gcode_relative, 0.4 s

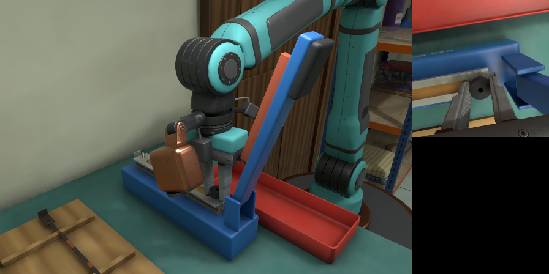R 685 94 104, -1 8 -100, -23 97 8, 25. Camera 990 464 442, -54 -72 -43, -80 61 0

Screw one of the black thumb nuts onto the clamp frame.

G91 G1 X-0.3 Y-0.9 Z-0.5 A2.4 B2.6 C-14.8 S18.4
